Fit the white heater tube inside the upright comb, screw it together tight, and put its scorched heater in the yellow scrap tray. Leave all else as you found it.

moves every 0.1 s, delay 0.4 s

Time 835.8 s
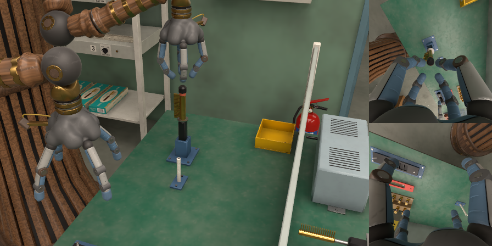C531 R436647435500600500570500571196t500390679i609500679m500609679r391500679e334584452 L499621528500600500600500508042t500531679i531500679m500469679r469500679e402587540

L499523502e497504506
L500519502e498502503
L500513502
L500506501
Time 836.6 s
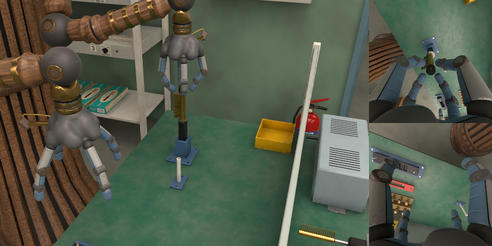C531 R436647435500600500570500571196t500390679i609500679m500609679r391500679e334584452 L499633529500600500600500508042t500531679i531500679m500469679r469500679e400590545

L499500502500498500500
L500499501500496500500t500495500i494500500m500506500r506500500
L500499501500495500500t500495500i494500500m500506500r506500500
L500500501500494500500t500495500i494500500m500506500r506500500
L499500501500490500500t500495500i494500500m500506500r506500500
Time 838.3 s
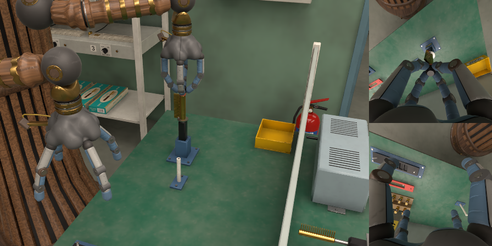C531 R436647435500600500570500571196t500390679i609500679m500609679r391500679e334584453 L499633529500600500510501599018t500519678i518500678m499481678r481500678e395568521

L500498501500449500500e509469483
L500498502500449500500
L500498502500449500500
L500498501500449500500e511472488
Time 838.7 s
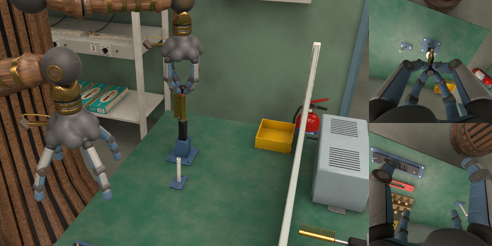C531 R436647435500600500570500571196t500390679i609500679m500609679r391500679e334584453 L499633529500600500427500569018t500519678i518500678m500481678r481500678e397554511

L500498501500449500500
L500499501500449500500e512473490
L499499502500448500500
L499498502500448500500
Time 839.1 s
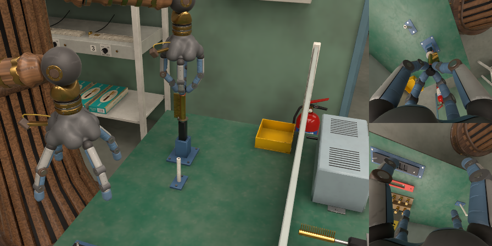C531 R436647435500600500570500571196t500390679i609500679m500609679r391500679e333584453 L499633529500600500400500498018t500519678i518500678m500481678r481500678e400541504

L500498502500451500500e513477494
L500498501500455500500
L499498501500467500500
L499498501500485500500
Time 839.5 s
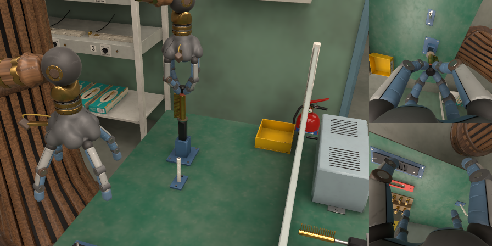C531 R436648435500600500570500571196t500390679i609500679m500609679r391500679e333584453 L499633529500600500430500428018t500519678i518500678m500481678r481500678e405529500

hold
hold
hold
L500499502500500500500
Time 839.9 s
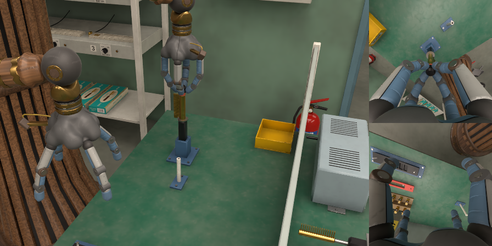C531 R436647435500600500570500571196t500390679i609500679m500609679r391500679e333584453 L499633528500600500480500402018t500519678i518500678m500481678r481500678e409521498

Lt500491495i486500492m500513493r514500492
L500498502500501500500t500501500i499500500m500501500r501500500
L500498502500505500500i501500500m500499500r499500500
L500499501500509500500t500501500i501500500m500499500r499500500
L500499501500518500500t500501499i502500499m500499499r499500499e500505501
L500499502500531500500t500502499i502500499m500498499r498500499
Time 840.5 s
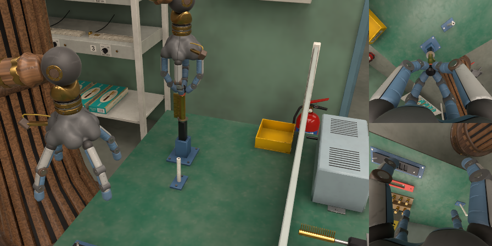C531 R436647435500600500570500571196t500390679i609500679m500609679r391500679e333584453 L499633529500600500480500402019t500519678i519500679m500481678r480500679e409521498

L500499502500542500500t500506499i507500499m501494499r494500499
L500499502500548500500t500507500i506500500m501494500
L500500502500549500500t500504501m500496501r496500501e494524507
L500500501499550500500
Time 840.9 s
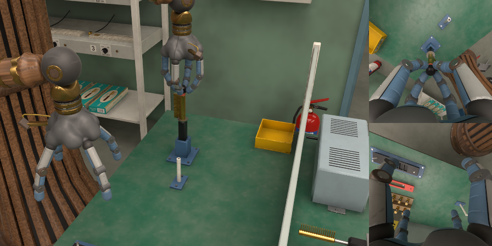C531 R436647435500600500570500571196t500390679i609500679m500609679r391500679e333584453 L499633529500600500460500408024t500522678i521500679m500478679r478500679e408522498

L500500501499550501500t500499501
R500499501 L500500502500550500500e494525510
L500500502500551500500
L500500502500551500500
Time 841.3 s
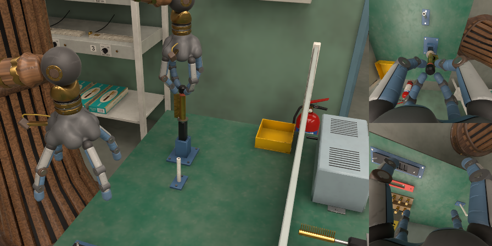C531 R436647435500600500570500571196t500390679i609500679m500609679r391500679e333584453 L499633529501600500410501457036t500528678i527500678m500473679r472500679e403531501

L500500502500552500500e496529515
L500499501499553500500
L500500502500553500500
L500500502500552500500e499530519
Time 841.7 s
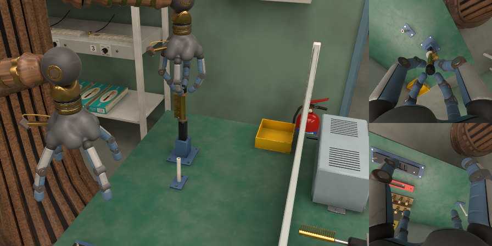C531 R436647435500600500570500571196t500390679i609500679m500609679r391500679e334584452 L499633529500600500405500532035t500527679i527500678m500473679r472500679e399543505

L500500501500552501500
L500500501500553501500e502529521
L500500502499553500500
L500500502499552500500e503530525
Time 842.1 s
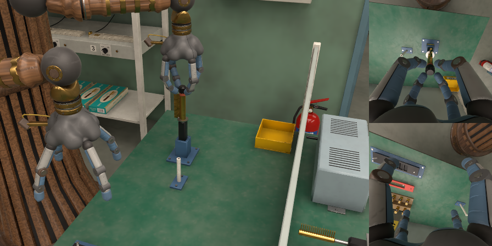C531 R436648435500600500570500571196t500390679i609500679m500609679r391500679e334584453 L499633529501600501457500590035t500527679i527500678m500473679r472500679e396557513

L500500502499552500500
L500500502499552500500e507529529
L500500502500551500500
L500500502500548500500e510524528
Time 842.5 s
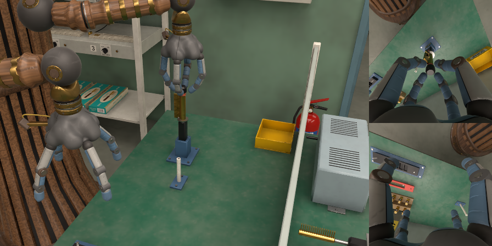C531 R436648435500600500570500571196t500390679i609500679m500609679r391500679e334584453 L499633529500600500535500594035t500527679i527500678m500473679r472500679e395570523

L499500502499540501500
L499500502499522501500
hold
hold
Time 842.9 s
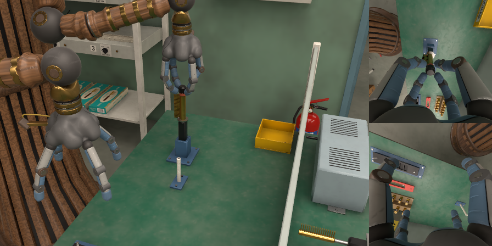C531 R436647435500600500570500571196t500390679i609500679m500609679r391500679e334584452 L499633529501600501591499542035t500527679i527500678m500473679r472500679e397583536

L500499501500498500500t500499500m500501500r502500500
L500499501500497500500t500495500i496500501m500505500r506500500
L500499501499497500500t500495500
L500500501499496500500t500495500i495500500m500505500r506500500
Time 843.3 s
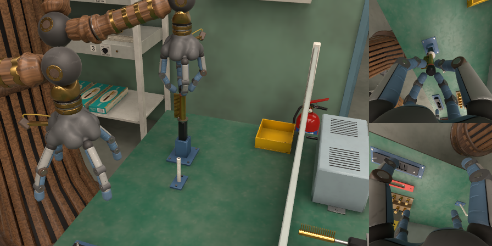C531 R436647435500600500570500571196t500390679i609500679m500609679r391500679e334584452 L499633529500600500599500514035t500527679i527500678m500473679r472500679e399589543

L500500501500493500500t500495500i494500500m500506500r506500500e500494492
L500499501500489500500t500495500i494500500m500505500r506500500
L499499501500477500500t500500499i494500499m500501499r502500499
L500500502500464500500t500495497i493500496m500507496r508500496e495480476
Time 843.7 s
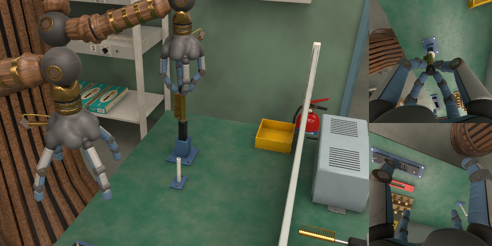C531 R436648435500600500570500571196t500390679i609500679m500609679r391500679e334584452 L499633529500600500598500518028t500523679i525500680m500476679r476500679e399588542

L500500501500455500500t500488493i484500490m499518490r518500489
L500499501501449500500t500482490i476499484m499526484r527501483e496469467
L500498501501446500500t500481489i473499483m499528482r529502481
L499498501500446500500m498527483r528502482e499467470
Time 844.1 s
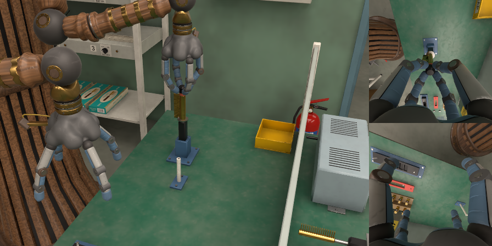C531 R436647435500600500570500571196t500390679i609500679m500609679r391500679e334584452 L499633529500600500590500544022t500521679i521500680m500479680r479500680e398585538

L499498502500446500500i474498484
L500498501501446500500e503466474
L500498501501446500500
L500498501500447500500e506467478
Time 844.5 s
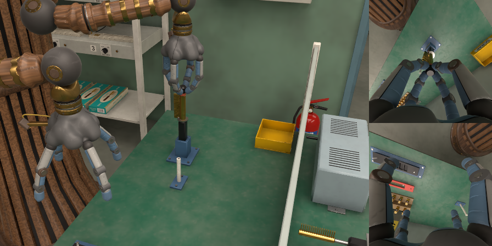C531 R436648435500600500570500571196t500390679i609500679m500609679r391500679e334584453 L499633529500600500533501594018t500518678i519501678m501481678r482499679e396573525

L500498502500448500500
L500498501500448500500e509469482
L500498501500448500500
L500498501500449500500i474497484m497527484r528503483
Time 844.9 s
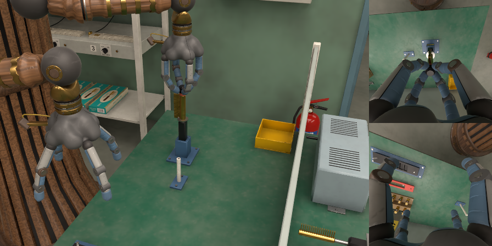C531 R436647435500600500570500571196t500390679i609500679m500609679r391500679e334584453 L499633529500600500463500593018t500518678i519501678m501481678r482499679e396558514

L500498502500449500500e512471487
L500498501500448500500
L500498501500448500500
L499498501500449500500e513473491
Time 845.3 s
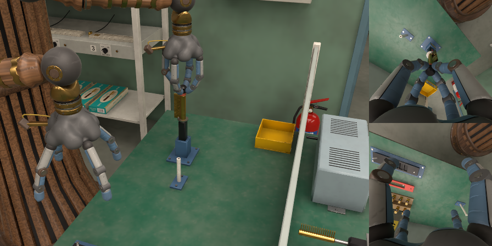C531 R436648435500600500570500571196t500390679i609500679m500609679r391500679e334584453 L499633529500600500405500530018t500518678i519501678m501481678r482499679e399545506

L499499502500449500500
L500499502500449500500
L500498501500451500500
L500498501499455500500e514480496
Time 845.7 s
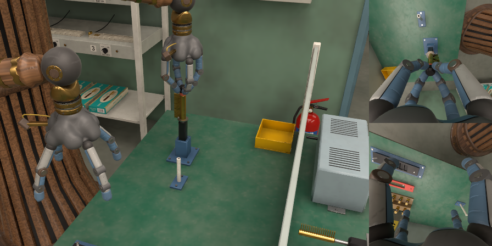C531 R436648435500600500570500571196t500390679i609500679m500609679r391500679e333584453 L499633529500600500407500463018t500518678i519500678m500481679r481500679e403533501

L500498501499467500500i474497484m497527483r528504482
L500498502500484500500
hold
hold
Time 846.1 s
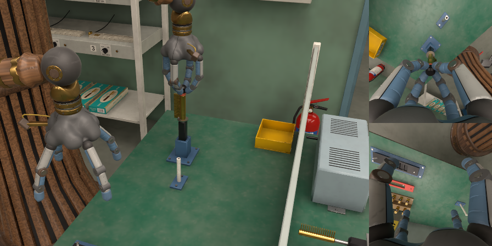C531 R436648435500600500570500571196t500390679i609500679m500609679r391500679e333584453 L499633528500600500466500406018t500518678i519500678m500481679r481500679e408523498

hold
hold
hold
L500498502
hold
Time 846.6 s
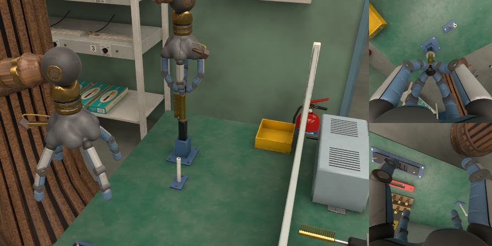C531 R436648435500600500570500571196t500390679i609500679m500609679r391500679e333584453 L499633528500600500488500401018t500518678i519500678m500481678r481500679e410519497

hold
L500498502500501500500t500486493i481498489m498521488r522502487
L500498502500503500500t500495498i493499497m499507497r508501497
L500498501500506499500t500501500i501500500m500499500r499500500
L500498501500512499500m500499500
L500499502499525500500t500502499i501500499m500499499r499500499e498510502
L499499502499537500500t500502499i502500499m500499499r499500499
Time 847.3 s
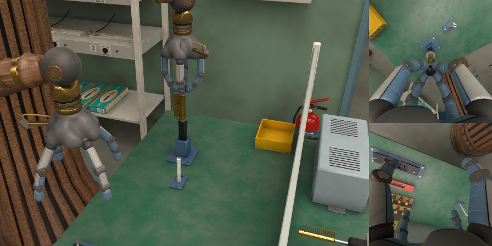C531 R436648435500600500570500571196t500390679i609500679m500609679r391500679e333584453 L499633529500600500487500401018t500519678i519500678m499481679r481500679e410519497

L500499502500546500500t500505499i505500499m501495499r494500499e493521505
L500499502500550500500t500506500i507500500m501494500r493499499
L500500502500551500500i505500500r495499499e493524507
L500500501500551500500t500502501i502500501m500498500r498499500
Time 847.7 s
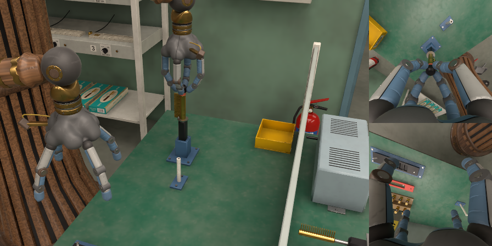C531 R436647435500600500570500571196t500390679i609500679m500609679r391500679e333584453 L499632528500600500472500404023t500521679i521500679m499478679r478501680e408521498

L500500501500551500500
L499500502500551500500e494526510
L499500502500551500500
L500500502500551500500
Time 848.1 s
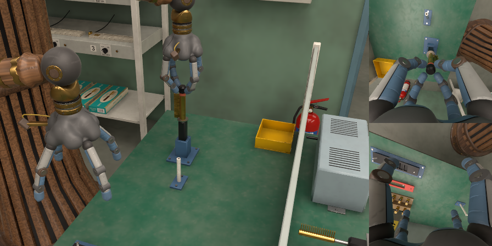C531 R436647435500600500570500571196t500390679i609500679m500609679r391500679e333584453 L499632529500600500412500453034t500527678i527500678m500473679r473500678e404531500

L500500502500552501500e497528514
L500500501499552501500
L500500502499553500500
L500500502500554500500e498531519
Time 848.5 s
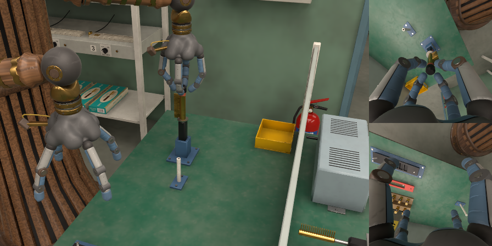C531 R436648435500600500570500571196t500390679i609500679m500609679r391500679e334584452 L499632529501600500404501528035t500528679i527500679m500473678r472500679e399543505

L500500502500554500500
L500500501499553500500e501530522
L500500502499553500500
L500499502500553500500e504530526
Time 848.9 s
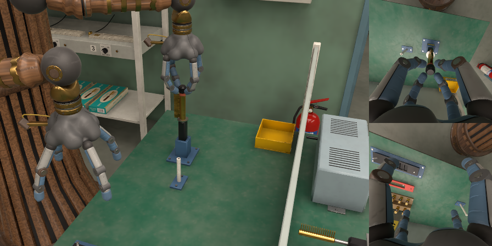C531 R436648435500600500570500571196t500390679i609500679m500609679r391500679e334584453 L499632529500600500453500588035t500528679i527500679m500473678r472500679e396556512

L500500502500554500500
L500500501499554500500e508529529
L500500502499551501500
L500500502499546501500e510522526
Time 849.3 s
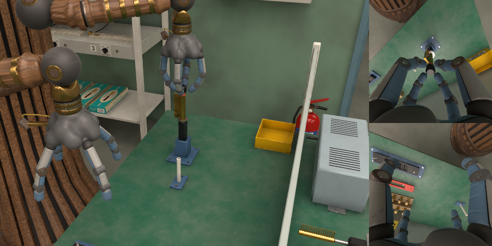C531 R436647435500600500570500571196t500390679i609500679m500609679r391500679e334584452 L499632528500600500532500595035t500528679i527500679m500473678r472500679e395570523

L500501502500532500500
L500500502499514500500
L499499501499503500500
hold
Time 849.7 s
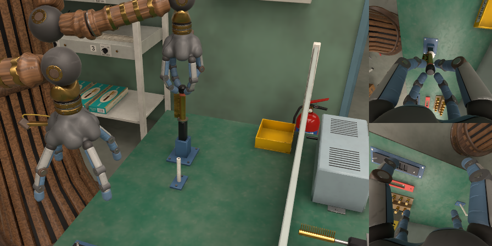C531 R436647435500600500570500571196t500390679i609500679m500609679r391500679e334584452 L499632528500600500590500543035t500528679i527500679m500473678r472500679e397583536

L500500501
hold
hold
L500501502
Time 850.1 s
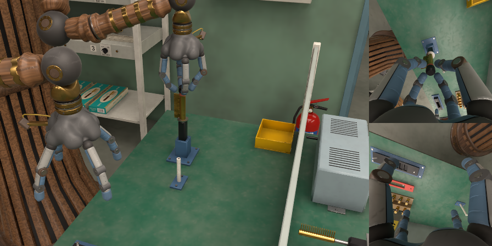C531 R436647435500600500570500571196t500390679i609500679m500609679r391500679e334584453 L499632529500600500599500515035t500528679i527500679m500473678r472500679e399587541

hold
hold
Lt500499500
L500499501500499500500t500495500i495500500m500504500r504500500
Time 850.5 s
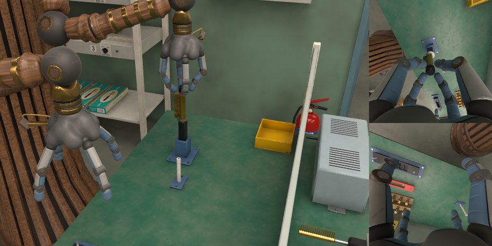C531 R436648435500600500570500571196t500390679i609500679m500609679r391500679e334584452 L499633529500600500599500515035t500528679i527500679m500473678r472500679e399587541

L500499501500498500500t500495500
L499499501500497500500t500495500i495500500r505500500
L499500501500496500500t500495500i495500500m500504500r505500500
L499500501500493500500t500495500i495500500m500504500r505500500
L500500502500489500500t500499500i499500500m500504500r505500500e500492490
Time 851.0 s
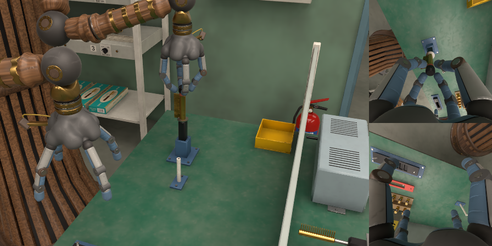C531 R436647435500600500570500571196t500390679i609500679m500609679r391500679e334584453 L500633529500600500599500516031t500525679i525500679m500475679r474500679e399587541

L500500502500478500500t500496497i494500496m500505497r505501497
L500500501500465500500t500489493i483500490m500515491r515501491e496480475
L500500501500454500500t500482489i474499484m499524485r524501485
L499499501500448500500t500481489i472499483m499526484r526501484e497469468
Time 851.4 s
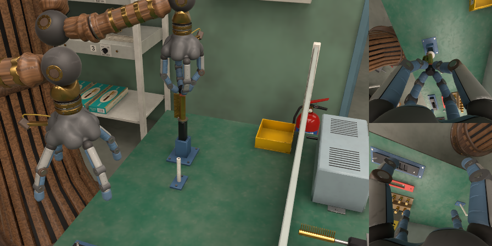C531 R436647435500600500570500571196t500390679i609500679m500609679r391500679e334584452 L499633529500600500597500523023t500520680i521500680m500478679r478500679e398586540

L499498501500446500500
L500498501501446500500r524502485e500466470
L500498502501446500500i473498484m498525485
L500498501500446500500r524503485e504466474
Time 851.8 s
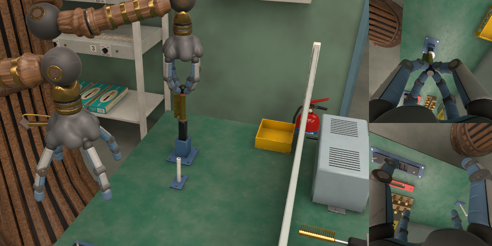C531 R436648435500600500570500571196t500390679i609500679m500609679r391500679e334584452 L499633529500600500568501573019t500519678i519501678m501480678r480499678e396579531

L500498501500446499500
L500498501501447500500e506467479
L500498502501448500500
L500498501500448500500i473497483m497525485e509469483
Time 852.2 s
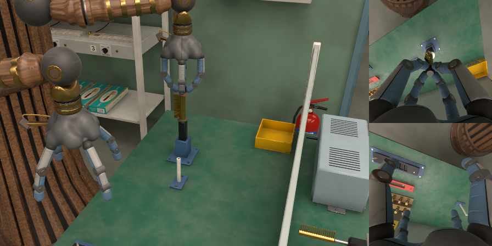C531 R436648435500600500570500571196t500390679i609500679m500609679r391500679e334584453 L499633529500600500493500600019t500518678i519501678m501480678r481499678e396565518

L500498502500448500500
L500498502500449500500e510471486
L500498501500449500500
L500498501501448500500
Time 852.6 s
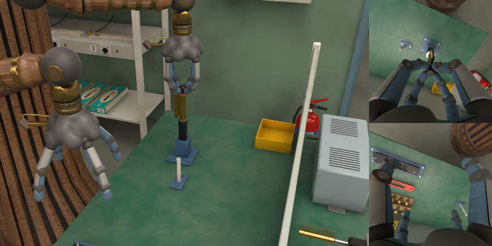C531 R436648435500600500570500571196t500390679i609500679m500609679r391500679e334584453 L499633529500600500424500564019t500518678i519501678m501480678r481499678e398551509

L500499501501449500500e511473490
L500499501500449500500i474496484r525504485
L500498502500449500500
L500498502500450500500e512477494
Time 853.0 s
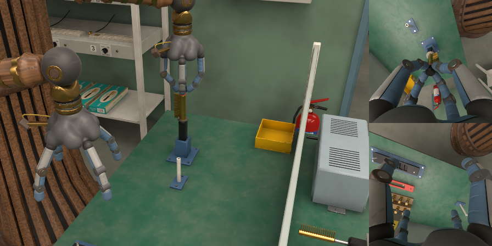C531 R436648435500600500570500571196t500390679i609500679m500609679r391500679e333584453 L499633529500600499400500502019t500518678i519500678m501480678r481499678e401538503

L500498502500452500500
L499499502500456500500
L499499501500466500500
L500498501500483500500
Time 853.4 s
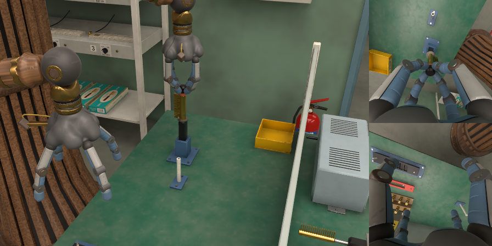C531 R436648435500600500570500571196t500390679i609500679m500609679r391500679e333584453 L499633529500600500434500425019t500518678i519500678m500480678r480500678e406527499

L500499502
L500499502500500500500t500484491i476497485m498522486r523503486e504499500
Lt500488494i481497490m498517491r517503490e505498500
hold
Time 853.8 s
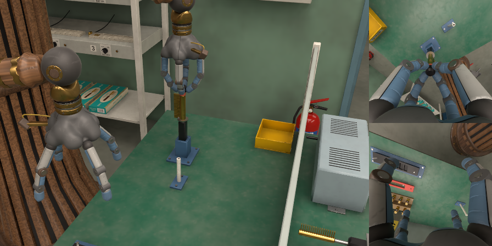C531 R436647435500600500570500571196t500390679i609500679m500609679r391500679e333584453 L499633528500600500486500401019t500518678i519500678m500480678r480500678e410519497

Lt500493497i489498495m499510495r510502495
L500499501500501500500t500499499i499500499m500501499r501500499
L500499502500504500500t500501500i501500500m500499500r499500500
L500499502500508500500t500501499i501500499
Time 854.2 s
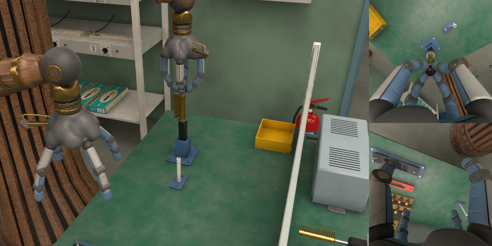C531 R436647435500600500570500571196t500390679i609500679m500609679r391500679e333584453 L499633529500600500487500401019t500519678i519500678m500480678r480500678e410518497

L500499502500517500500t500502499i501500499m500499499r499500499
L500499501500530500500t500502499i502500499m500498499r498500499
L499499502500541500500t500506500i506500500m500495500r495500500e494518504
L499499502500548500500
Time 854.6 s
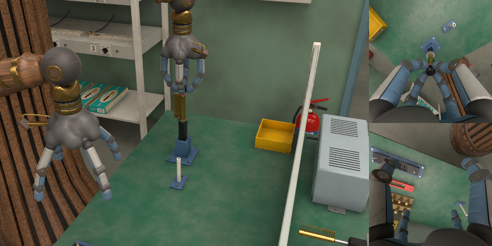C531 R436648435500600500570500571196t500390679i609500679m500609679r391500679e333584453 L499633529500600500483500401023t500520679i521500679m500478678r478500679e410518497

L500499501500550500500m500497501r497500501
L500500502500551500500e493524507
L500500502500551500500
L500500502500551500500
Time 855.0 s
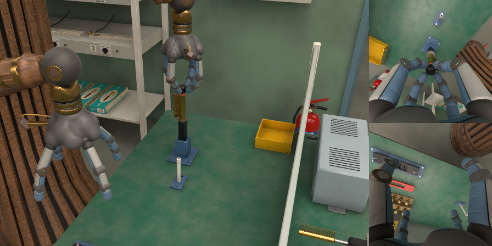C531 R436648435500600500570500571196t500390679i609500679m500609679r391500679e333584453 L499632529500600500438500422031t500525678i524500678m500474678r475500678e407523498

L500500502500551501500e495526510
L500500501499551501500
L500500501499551500500
L500500502500551500500e495528514
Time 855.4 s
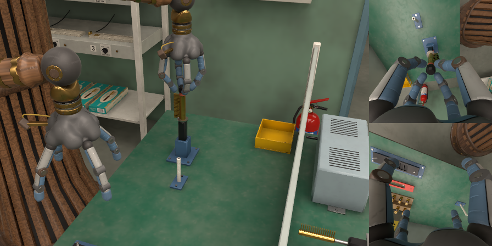C531 R436648435500600500570500571196t500390679i609500679m500609679r391500679e334584453 L499632529501600500401501487035t500527678i527500678m500472679r473500679e402534501

L500500502500551500500
L500500501500552500500e498529517
L499500502500553500500
L500500501499553500500e500530521
